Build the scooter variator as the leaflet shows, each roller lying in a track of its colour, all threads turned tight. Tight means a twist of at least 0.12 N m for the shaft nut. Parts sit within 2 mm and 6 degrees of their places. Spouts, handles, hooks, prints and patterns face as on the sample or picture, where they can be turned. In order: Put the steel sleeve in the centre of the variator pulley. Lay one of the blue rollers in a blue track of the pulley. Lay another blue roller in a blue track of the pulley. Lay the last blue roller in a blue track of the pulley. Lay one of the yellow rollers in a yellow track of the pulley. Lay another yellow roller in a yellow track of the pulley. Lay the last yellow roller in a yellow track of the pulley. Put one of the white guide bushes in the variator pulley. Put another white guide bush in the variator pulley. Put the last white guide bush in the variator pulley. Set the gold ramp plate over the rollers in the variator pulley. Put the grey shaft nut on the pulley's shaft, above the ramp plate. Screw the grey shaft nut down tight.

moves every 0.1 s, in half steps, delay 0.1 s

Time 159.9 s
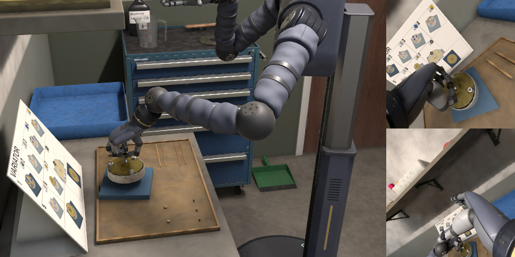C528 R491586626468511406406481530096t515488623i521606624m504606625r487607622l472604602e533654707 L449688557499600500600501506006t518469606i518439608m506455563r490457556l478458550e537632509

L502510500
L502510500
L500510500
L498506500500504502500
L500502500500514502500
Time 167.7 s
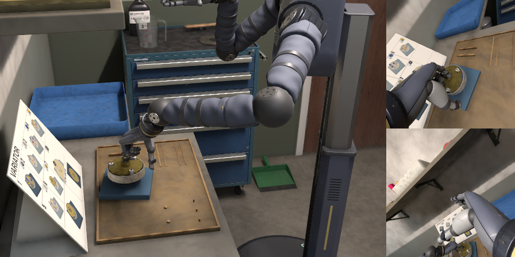C528 R491586626468511406406481530096t515488623i521606624m504606625r487607622l472604602e533654707 L461687553500600500580500440046t515497624i516414626m506456574r490460566l479461559e545618499

L497498487i498497500
L494498489
L492500490i499496500
L491500492i499496499
L491500496i500495499
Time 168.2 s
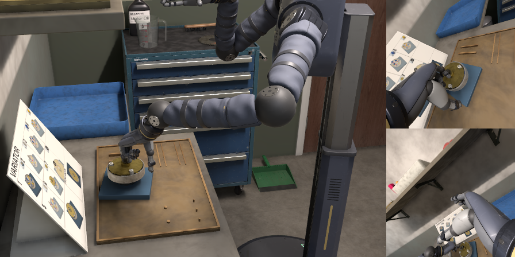C528 R491586626468511406406481530096t515488623i521606624m504606625r487607622l472604602e533654707 L460687549500600500580500440047t515497624i514413626m506456574r490460566l479461559e546617498

L488500500i500495499
L487500502i500494499
L487500503i500492499
L488500508
L489500512i501492500
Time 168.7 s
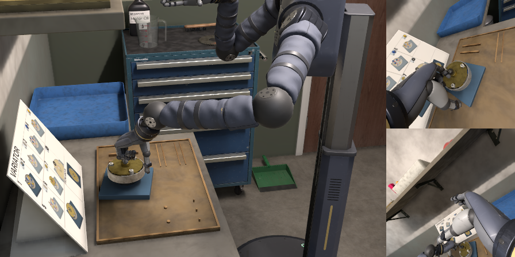C528 R491586625468511406406481530096t515488623i521606624m504606625r487607622l472604602e533654707 L458687548500600500580500440047t515497624i514413625m506456574r490460566l479461559e545619499

L491500514i502493500
L495500515
L499500516
L501500515i502500500
L503500513i502502500
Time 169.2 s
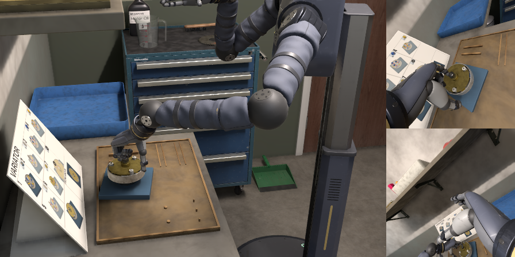C528 R491586626468511406406481530096t515488623i521606624m504606625r487607622l472604602e533654707 L455687551500600500580500441051t515497624i514404625m506456574r490460566l479461559e542620501

L504500511i501504501
L505500507i501505501
hold
L502500500i500505501
Li500506501
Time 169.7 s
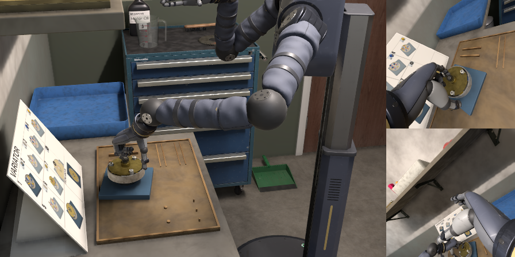C528 R491586626468511406406481530096t515488623i521606624m504606625r487607622l472604602e533654707 L456687553500600500580500440051t515497624i516405625m506456574r490460566l479461559e542621501

Li500507501
L506500501i500507500
L509500504i500508500
L512500502
L514500501i500509501
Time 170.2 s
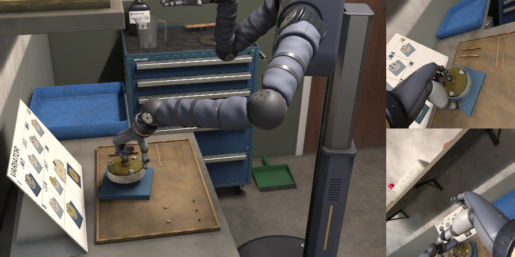C528 R491586626468511406406481530096t515488623i521606624m504606625r487607622l472604602e533654707 L456687554500600500580500440050t515497624i515407625m506456574r490460566l479461559e542621501

L515500497
L514500493i500509501
L512500490
L511500488i499507500
L507500485
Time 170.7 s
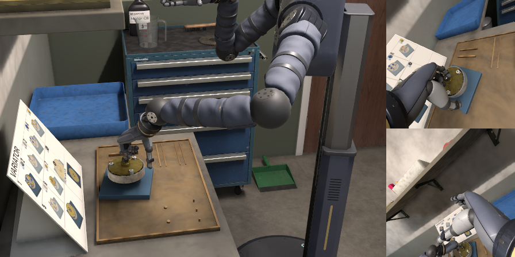C528 R491586626468511406406481530096t515488623i521606624m504606625r487607622l472604602e533654707 L459687554500600500580500440047t515497624i516413626m506456574r490460566l479461559e544619500

L505500487i498500500
L502500488i498498500
L500500490i498496500
L498500489i499495499
L496500489i499495499
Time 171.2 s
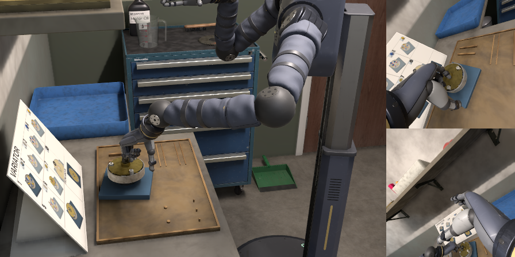C528 R491586626468511406406481530096t515488623i521606624m504606625r487607622l472604602e533654707 L461687551500600500580500440046t515497624i515416626m506456574r490460566l479461559e546618498

L492500490i500494499
L491500494i500494500
L488500498i500494500
L487498502i500494500
L487498505i500493499
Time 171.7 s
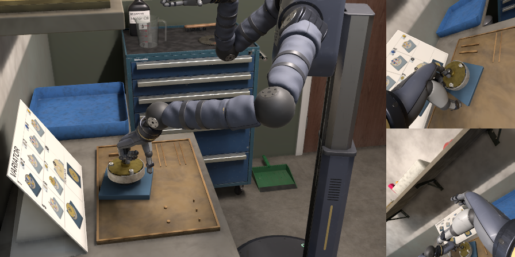C528 R491586626468511406406481530096t515488623i521606624m504606625r487607622l472604602e533654707 L459688548500600500580500440047t515497624i515413626m506456574r490460566l479461559e546618499

L486498507
L488498510i501492499
L491500514i501492499
L493500517i502494500
L496500518
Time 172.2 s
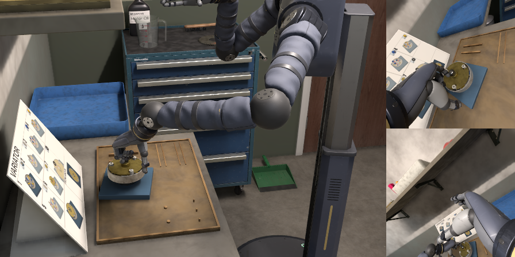C528 R491586626468511406406481530096t515488623i521606624m504606625r487607622l472604602e533654707 L456688549500600500581500441049t515497624i513408625m506456574r490460566l479461559e544620500

L499500514i503500500
L502498513i502502500
L503498513i501503500
L506500511i501504501
L511500508i500505501
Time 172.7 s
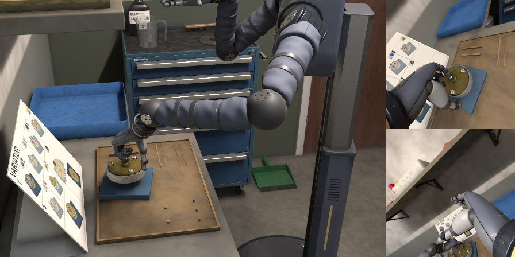C528 R491586626468511406406481530096t515488623i521606624m504606625r487607622l472604602e533654707 L455688553500600500580500440051t515497624i516404624m506456574r490460566l479461559e542621501

L511500506i500506501
L512500502
L514500501i500507501
L513500497i500507501
L512500492i500508501
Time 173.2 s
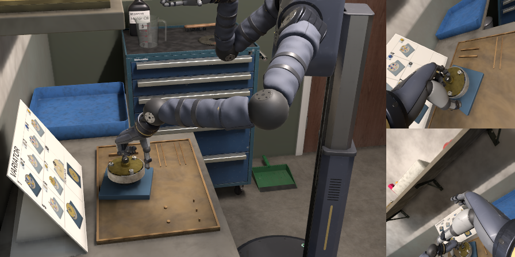C528 R491586626468511406406481530096t515488623i521606624m504606625r487607622l472604602e533654707 L458688555500600500580500440050t515497624i516406625m506456574r490460566l479461559e543620500

L512500490
L509500487i499506500
L505500487i498504500
L503500486i498501499
L501500486i498499499
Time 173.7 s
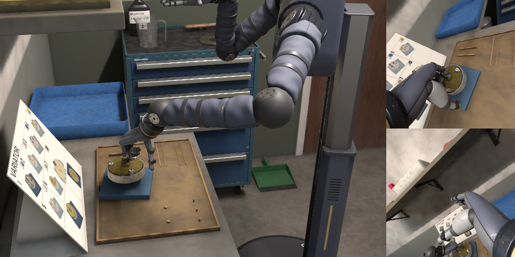C528 R491586626468511406406481530096t515488623i521606624m504606625r487607622l472604602e533654707 L461688553500600500580500440046t515497624i516414626m506456574r490460566l479461559e545619499

L497500487i498497499
L496500489i498496500
L494500491i499495500
L491500492i499495500
L489500496i500495500
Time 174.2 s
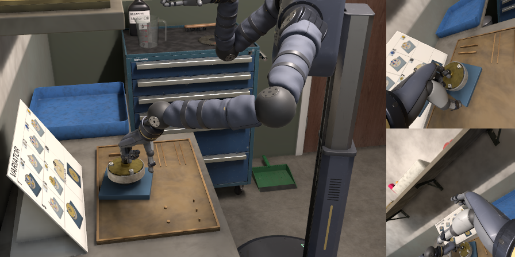C528 R491586626468511406406481530096t515488623i521606624m504606625r487607622l472604602e533654707 L460688549500600500580500440047t515497624i514413625m506456574r490460566l479461559e546618498

L488500498i500495500
L487500502i500493499
L487500505
L488500510i501493499
L489500512i501493499
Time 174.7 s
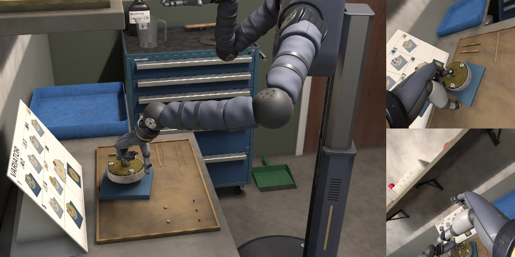C528 R491586626468511406406481530096t515488623i521606624m504606625r487607622l472604602e533654707 L457688548500600500580500441047t515497624i514412625m506456574r490460566l479461559e545619499

L493500515
L494498517i502495500
L499498516
L501500515
L503500515i502502501
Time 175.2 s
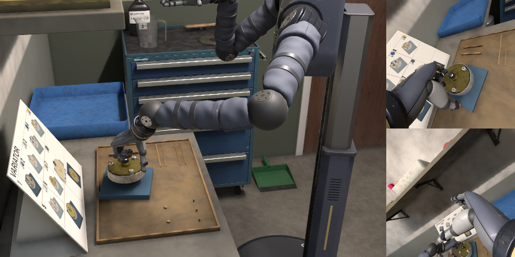C528 R491586626468511406406481530096t515488623i521606624m504606625r487607622l472604602e533654707 L455688551500600500580500441051t515497624i514404625m506456574r490460566l479461559e543621501

L506500511i502504501
Li501505501
L502500500i501505501
Li500506501
Li500507500
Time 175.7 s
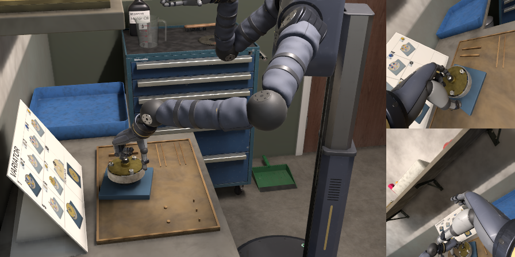C528 R491586626468511406406481530096t515488623i521606624m504606625r487607622l472604602e533654707 L455688553500600500580500440051t515497624i516405625m506456574r490460566l479461559e542621501

Li500507500
L504500501i500507500
L507500504i500508501
L511500504i500508501
L514498501i500508501
L515500499i500508501
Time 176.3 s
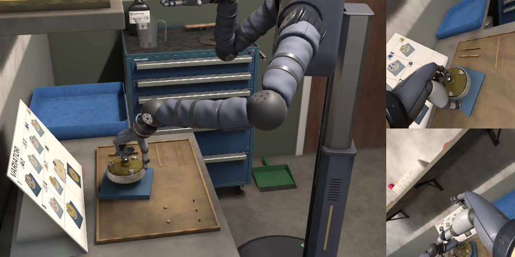C528 R491586626468511406406481530096t515488623i521606624m504606625r487607622l472604602e533654707 L456688554500600500580500440050t515497624i515407625m506456574r490460566l479461559e542621501

L515500495i500509501
L514500491
L511500488i499507500
L507500487
L505500487i498501499
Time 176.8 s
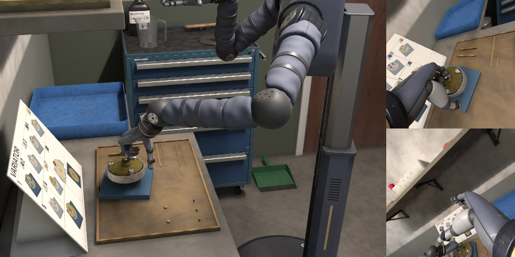C528 R491586626468511406406481530096t515488623i521606624m504606625r487607622l472604602e533654707 L460688554500600500580500440046t515497624i517414626m506456574r490460566l479461559e545620500

L503498486i498498499
L501498486i497498500
L497498485i497498500
L497500487i499497500
L494500489i500496500
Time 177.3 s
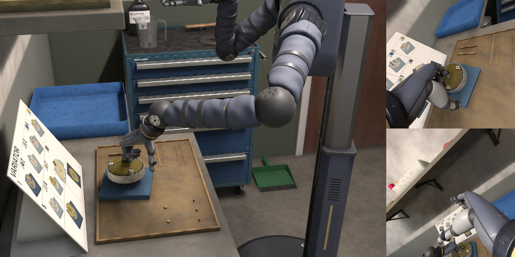C528 R491586626468511406406481530096t515488623i521606624m504606625r487607622l472604602e533654707 L461688551500600500580500440046t515497624i514414626m506456574r490460566l479461559e546618498

L491500494i500496500
L488498498i500495499
L488498498i500494499
L488500500i500492499
L490500500i499490499
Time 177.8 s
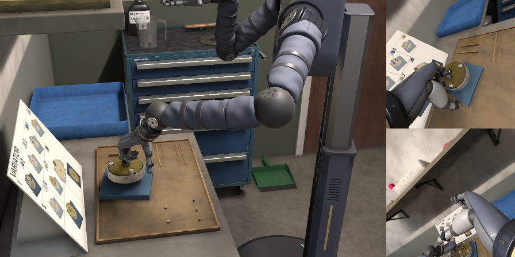C528 R491586626468511406406481530096t515488623i521606624m504606625r487607622l472604602e533654707 L459688549501600500580499440046t515497624i515415625m506456574r490460566l479461559e546619499

Li500491499
Li500491499
Li501491499
L499498504t501498498i501500494
L498498498t501492492i501510483
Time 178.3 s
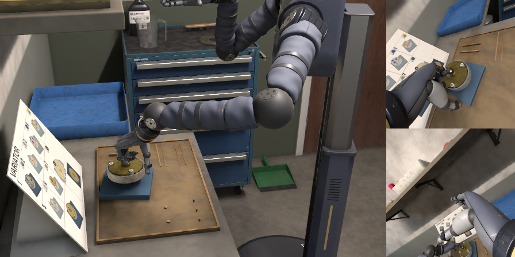C528 R491586626468511406406481530096t515488623i521606624m504606625r487607622l472604602e533654707 L458688548500600500580500441047t515497624i514412625m506456574r490460566l479461559e545619499

L498496491t501488483i502511484
L497486493500496500500i501510490
L493480503500488500500t500491490i501503497
L482488519500480500500t500498497i501504499
L473502533500476500500t500496499e472516517
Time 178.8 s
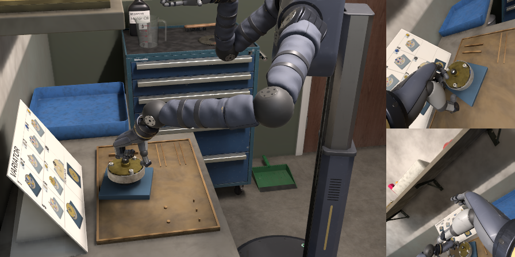C528 R491586626468511406406481530096t515488623i521606624m504606625r487607622l472604602e533654707 L457685547500600500583500444027t516483607i516425608m506456574r490460566l479461559e545618499

L470510539500472500500t500499500
L472512537500472500500t500501500
L477516532500476500500t500501500i500501500
L483516523500480502500t500497499i500504499m500500499r500500499l500499499
L492516511500488502500t500498500i499500500m499500500r499500500l500499500
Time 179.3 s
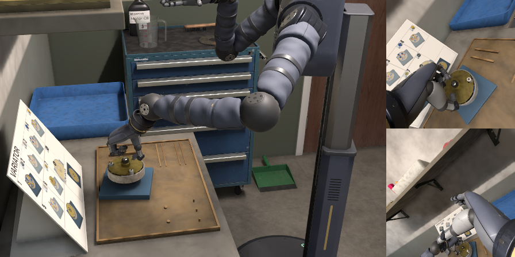C528 R491586626468511406406481530096t515488623i521606624m504606625r487607622l472604602e533654707 L450688556501600500594499465024t516481607i517428607m506456574r490460566l479461559e538625504

L500514502500494500500t500498500i500502500m500500499r500500499
Li500498500m500500501r500500501l500500501
Li500499500
hold
hold
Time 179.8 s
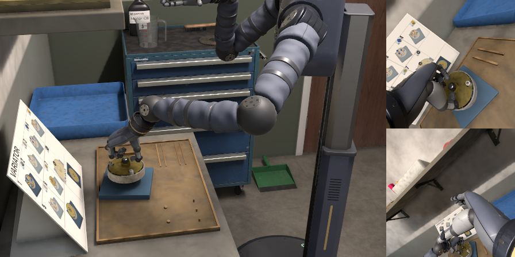C528 R491586626468511406406481530096t515488623i521606624m504606625r487607622l472604602e533654707 L449690558500600500596500471021t516478606i517428607m506456575r490460566l479461560e537627506

hold
L500506500t501495500i500504500
L500512500498500500500
L502510500i501504500
Li500504500
L500500500t500499500i500504500
Lt500498500i500504500
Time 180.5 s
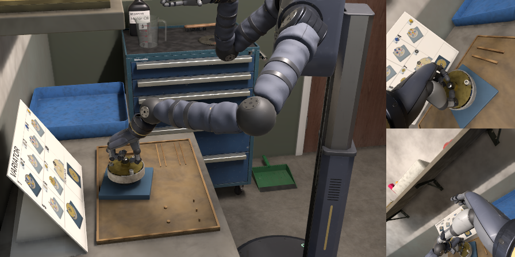C528 R491586626468511406406481530096t515488623i521606624m504606625r487607622l472604602e533654707 L449692558500600500596499471013t517473606i517433607m506456575r490460566l479461560e537628506

Lt500497500i500505500
Lt500497500
Lt501497500i501505500
Lt500497500i500499500
Lt501497498i501504498m500500499r500500499l500500499
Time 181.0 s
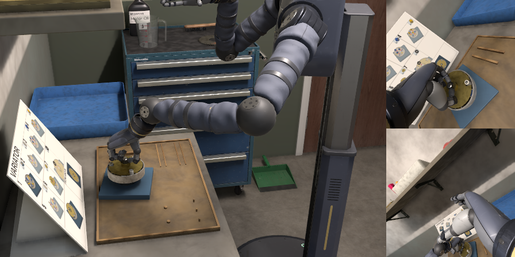C528 R491586626468511406406481530096t515488623i521606624m504606625r487607622l472604602e533654707 L449692557500600500596499471007t517469607i518438608m506456575r490460566l479461560e537628506

Lt501489494i502512493m500500497r500500497l500500498
Lt502482489i504519488l501500497
Lt502480489i504520487m500500497r500500497
Lt503478488i505522486m500500497r500500497l501499497
Lm500500497r500500497
L500500502500502500500m500500497r500500497l500500498
L500500502500510500500m500500497r500500497l500500498
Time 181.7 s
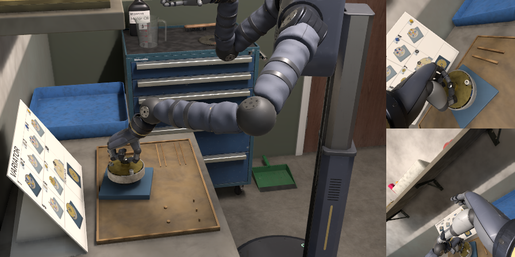C528 R491586626468511406406481530096t515488623i521606624m504606625r487607622l472604602e533654707 L449692557500600500596500471005t518468606i518439608m506456569r490460561l479460555e537628506

L500500502500518500500
L500500502500524500500t502478487m500500497r500499498l500499498
L500500502500530500500
L500502502500532500500
L500502502500534500500m500499498r500499499l500499498
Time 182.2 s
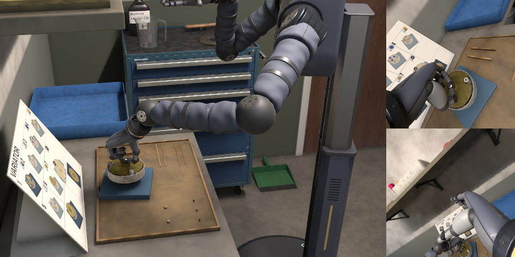C528 R491586626468511406406481530096t515488623i521606624m504606625r487607622l472604602e533654707 L449692557500600499589499454005t519468607i518439608m506456565r490459558l478459552e536626506

L500502502500534500500
L500502502500534500500
L500500502500534500500r499499499
L502500502500532500500
L502502502500528500500
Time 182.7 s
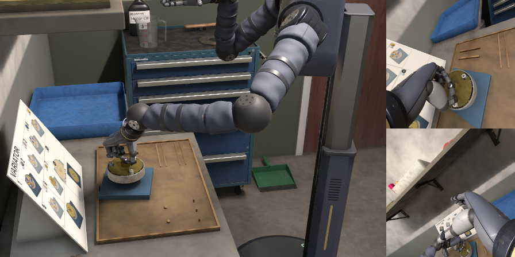C528 R491586626468511406406481530096t515488623i521606624m504606625r487607622l472604602e533654707 L448692558500600500570499429006t519468607i518439608m506455563r490458557l478458551e534627508

L502502502500524500500
L502500502500514500500
hold
hold
hold
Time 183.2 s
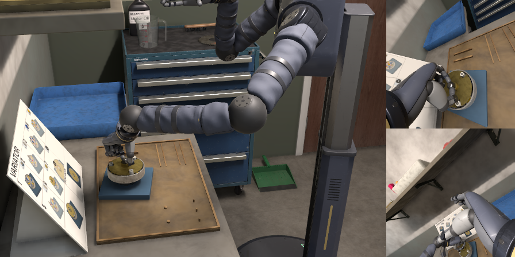C528 R491586626468511406406481530096t515488623i521606624m504606625r487607622l472604602e533654707 L448692558500600500558500418006t520468607i518439609m506455563r490458556l478458551e532628509

L502502502500512500500
L502502502500524500500
L502502502500532500500
L501502504500536500500t499479487i505522484r500499499
L501502504500538500500
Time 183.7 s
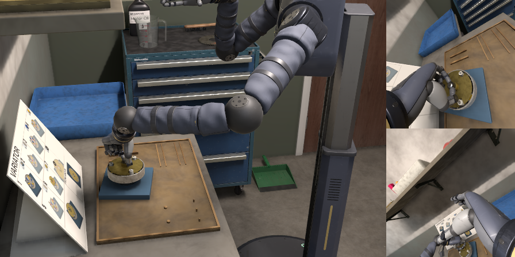C528 R491586626468511406406481530096t515488623i521606624m504606625r487607622l472604602e533654707 L448692558500600500543500410006t521468607i518439609m506455563r490458556l478458551e530629511

L503502505500538500500e471500523
L504502503498536500500
L504502503498530500500
L504502503498518500500
hold
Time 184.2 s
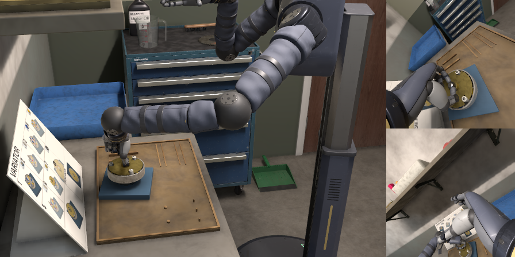C528 R491586626468511406406481530096t515488623i521606624m504606625r487607622l472604602e533654707 L448692558500600500515500401006t523469607i518439609m506455563r490457556l478458550e524629517

hold
Lt495478487i505523483
hold
hold
L500500500500500500500
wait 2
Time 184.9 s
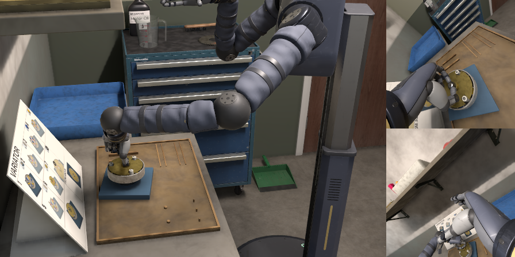C528 R491586626468511406406481530096t515488623i521606624m504606625r487607622l472604602e533654707 L448692558500600500515500401006t523469607i518439609m506455563r490457556l478458550e523629517

Lt494478486i505523482
Lt495486493i503515491
Lt499498499i501503499
Lt500501500i500499500
Lt500503500i500497500
Lt500505501i499496500
Lt498506500i499493500m500500502r500501501l500501501
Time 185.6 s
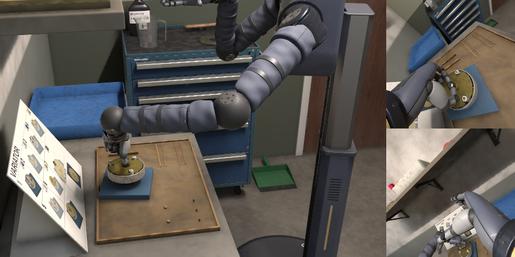C528 R491586626468511406406481530096t515488623i521606624m504606625r487607622l472604602e533654707 L448692558500600500515500401009t523470607i518437609m506455563r490457556l478458550e523629517

Lt496512500i498487499m500501506r500501502l501503503
Lt494510500i499488499m500500506r500500505l500501504
Lt496506500m500500506r500501504l500501503
Lm500500505r500502506l501501506
Lt499500499m500501504r500501505l501501504
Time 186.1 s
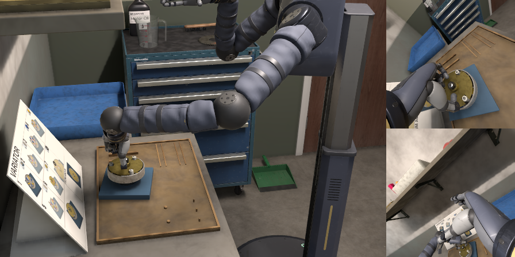C528 R491586626468511406406481530096t515488623i521606624m504606625r487607622l472604602e533654707 L448692558500600500514500401029t517483607i516423608m506456570r490458560l478460554e523629518

Lr500501504l501500504
L502498502m500500501r500500502
L500496502m500500501l500500501
L500488500
L500474500
